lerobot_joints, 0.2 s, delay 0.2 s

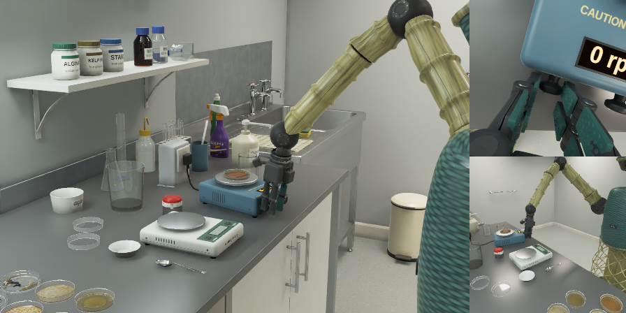R joints 148 30 -5 108 -45 -31 27, 708 -481 45, 16 -6 -99, -22 -97 2, 29. Torso joints 616. Camera 57 1207 671, 41 -88 -25, -91 -42 1
{"j1.pos": 147.8, "j2.pos": 30.4, "j3.pos": -5.2, "j4.pos": 107.9, "j5.pos": -44.5, "j6.pos": -31.3, "j7.pos": 26.9, "grip.pos": 26, "t1.pos": 616.4}

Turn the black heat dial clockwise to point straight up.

{"j1.pos": 150.4, "j2.pos": 46.6, "j3.pos": -0.2, "j4.pos": 106.0, "j5.pos": -40.7, "j6.pos": -34.8, "j7.pos": 18.7, "grip.pos": 19, "t1.pos": 615.9}
